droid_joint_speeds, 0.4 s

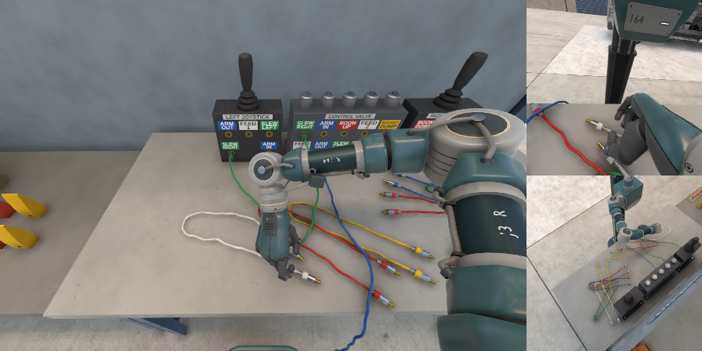R joints 95 28 -112 109 -51 89 104, 307 -74 46, -16 -44 -88, -93 37 -1, 12, tips 17 28 106, 17 66 108, 7 44 74, -10 40 66, -21 39 60. Torso joints 662. Base. Head 0 47. Camera 133 -2 522, 68 0 -73, 0 -100 0

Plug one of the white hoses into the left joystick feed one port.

[-0.05, 0.14, 0.02, -0.37, 0.17, -0.19, 0.26, 0.88, 0.000, 0.000, 0.000, 0.000, 0.000, 0.000, 0.000, 0.000, 0.000, 0.000, 0.000, 0.000, 0.000, 0.000, 0.000, 0.000, 0.000, 0.000, 0.000, 0.00, 0.00]
